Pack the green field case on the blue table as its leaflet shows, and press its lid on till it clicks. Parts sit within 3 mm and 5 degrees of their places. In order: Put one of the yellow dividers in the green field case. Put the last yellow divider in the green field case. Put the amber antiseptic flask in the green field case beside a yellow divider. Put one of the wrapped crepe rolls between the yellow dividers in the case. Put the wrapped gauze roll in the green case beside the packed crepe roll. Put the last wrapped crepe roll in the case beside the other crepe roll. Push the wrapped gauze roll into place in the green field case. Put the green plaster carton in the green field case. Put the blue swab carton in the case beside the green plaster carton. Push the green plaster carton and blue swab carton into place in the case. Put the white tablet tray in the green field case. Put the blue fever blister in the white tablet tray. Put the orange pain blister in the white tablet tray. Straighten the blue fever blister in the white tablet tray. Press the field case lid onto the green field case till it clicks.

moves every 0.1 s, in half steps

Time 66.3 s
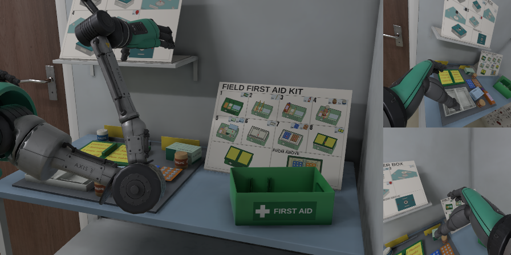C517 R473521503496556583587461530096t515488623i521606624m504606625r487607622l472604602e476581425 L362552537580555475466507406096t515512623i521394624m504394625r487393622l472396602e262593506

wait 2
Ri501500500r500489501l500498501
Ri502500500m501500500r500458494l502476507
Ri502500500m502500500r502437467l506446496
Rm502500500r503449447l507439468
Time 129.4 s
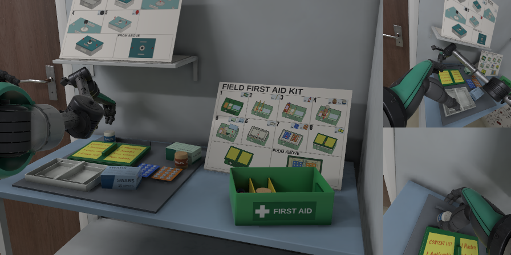C517 R416602610500600500550500587055t514512624i524582625m506582626r490540566l479539559e427568507 L361552537580555475466507406096t515512623i521394624m504394625r487393622l472396602e263593506

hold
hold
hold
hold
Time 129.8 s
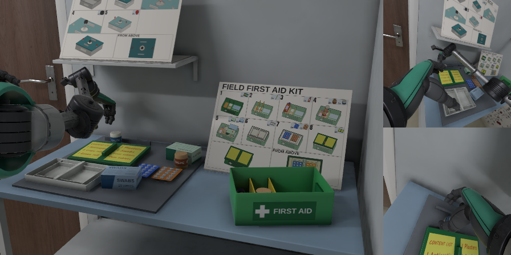C517 R416603610500600500550500587055t514512624i524582625m506582626r490540566l479539559e427568507 L362552537580555475466507406096t515512623i521394624m504394625r487393622l472396602e263594506

R528500485
R558500472501502502500
R572500465
R560500468
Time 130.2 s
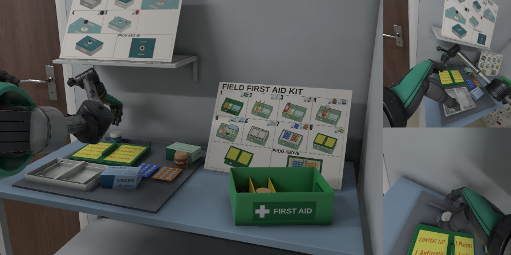C517 R425603606500600501551500586055t515512624i524582625m506582626r490540566l479539559e436572503 L362552537580555475466507406096t515512623i521394624m504394625r487393622l472396602e262594506

R535500480
hold
hold
hold
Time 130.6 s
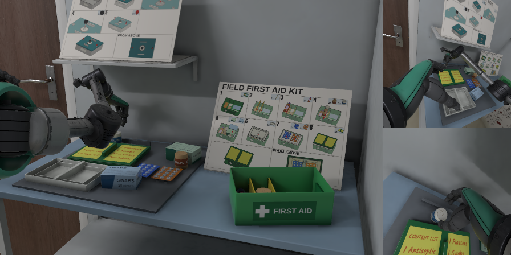C517 R429603604499600500551500586055t515512624i524582625m506582626r490540566l479539559e440573501 L362552537580555475466507406096t515512623i521394624m504394625r487393622l472396602e262594506

R504508494
R507518490499500498500
R507524490
R503522497
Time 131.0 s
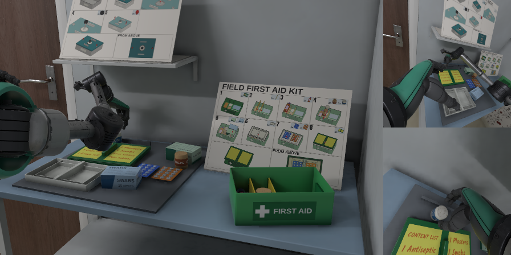C517 R430606602500600500551500586055t515512624i524582625m506582626r490540566l479539559e441575500 L362552537580555475466507406096t515512623i521394624m504394625r487393622l472396602e263594506

R500520500
R500516500
hold
R500502500
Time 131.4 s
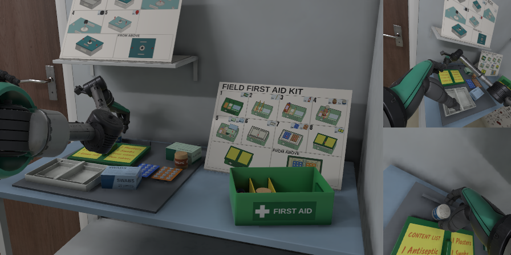C517 R430609602500600500551500586055t515512624i524582625m506582626r490540566l479539559e441576499 L362552537580555475466507406096t515512623i521394624m504394625r487393622l472396602e262594506

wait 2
Rt500504500i500497500m500497500
Rt500506500i500495500m500494500
Ri500495500
Rt500505500i500495500m500494500
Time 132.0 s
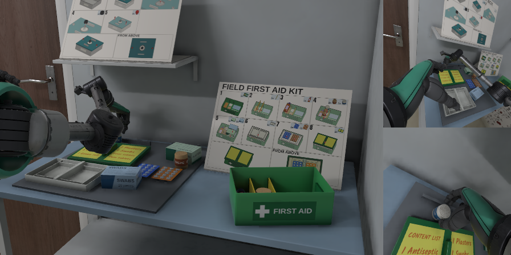C517 R430609602500600500551500586046t515516625i524578625m506577626r490540566l479539559e441576500 L362552537580555475466507406096t515512623i521394624m504394625r487393622l472396602e263594506

Rt500504500i500495500m500494500
Rt500504500i500495500m500494500
Rt500504500i500495500m500494500
Rt500499500i500495500m500497500
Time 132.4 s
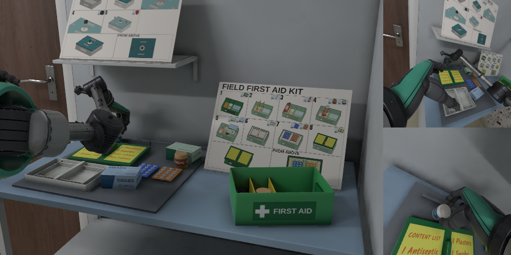C517 R430609602500600500551500586038t515519625i524573625m506571626r490540566l479539559e441576500 L362552537580555475466507406096t515512623i521394624m504394625r487393622l472396602e263594506

Rt501504499i500499500m500498499
Rt501509498i500498499m500497498r500501498l500501498
Rt501511498r500500497l501500497
Ri499496499m500495498l501501497
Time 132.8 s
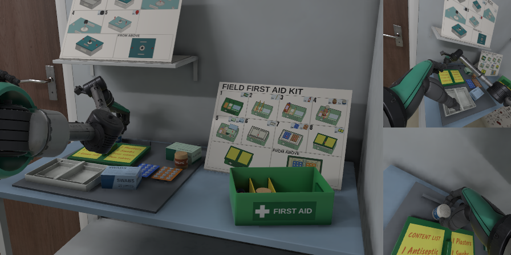C517 R430609602500600500551500586036t515521624i524572625m506571625r490541564l479539558e441576500 L362552537580555475466507406096t515512623i521394624m504394625r487393622l472396602e263594506

Rm500495499r500500497l501501497
Rr500500497
Rl500500498
Rt500506499m500497499
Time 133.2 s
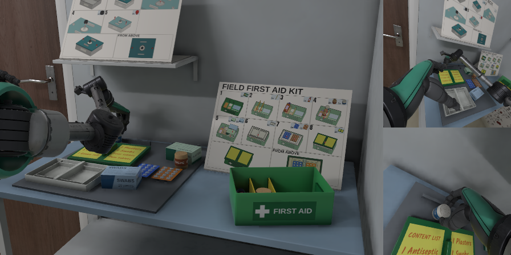C517 R430609602500600500551500586035t515521624i523572625m506570625r490540560l479540554e441576500 L362552537580555475466507406096t515512623i521394624m504394625r487393622l472396602e263594506

Rt500502500i500499500m500499500r500500501l500500501
Rt500499500i500501500m500501500
Rt500499500i500502500m500502500
Rt500498500i500502500m500502500
Rt500498500i500503500m500503500
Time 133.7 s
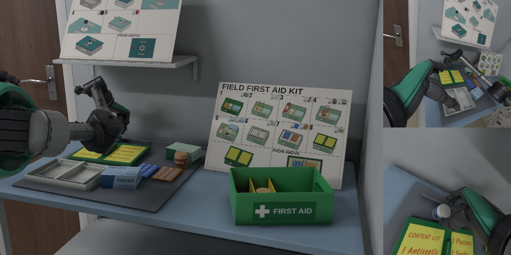C517 R430609602500600500551500586039t515519624i523574625m506572626r490540562l479540556e441576500 L362552537580555475466507406096t515512623i521394624m504394625r487393622l472396602e263594506

Rt500497500i500503500m500503500
Ri500502500
Rm500503500r500500501
Rr500500502l500500502
Ri500501500l500499503
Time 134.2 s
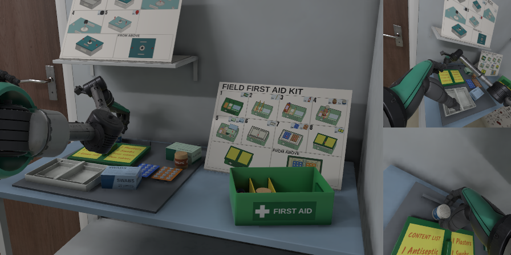C517 R430609602500600500551500586045t515516624i523576625m506577626r490540563l479540557e441576500 L362552537580555475466507406096t515512623i521394624m504394625r487393622l472396602e263594506

R498498501r500500502
R496498502r500500502
Rr500500502l500500501
hold
hold
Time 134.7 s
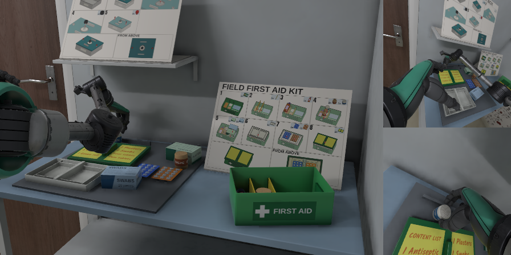C517 R430609603500600500551500586046t515516624i523577625m506577626r490540566l478539559e441576500 L362552537580555475466507406096t515512623i521394624m504394625r487393622l472396602e263594506

Rt500505500i500495500m500494500
hold
Rt500505500i500495500m500494500
Rt500499500i500496500m500499499
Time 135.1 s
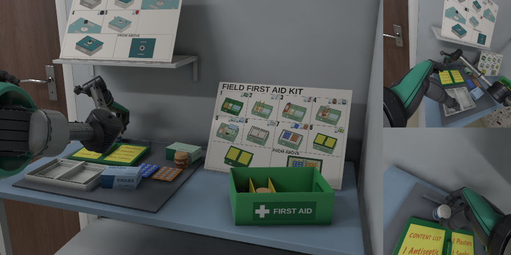C517 R430609603500600500551500586038t515519624i523572625m506572626r490540566l478539559e441576500 L362552537580555475466507406096t515512623i521394624m504394625r487393622l472396602e263594506

Ri500495500
Rt500503500i500499500m500498499
Rt501509499i500499500m500496500r500500498l501500499
Rm500496500r500500497l501500497
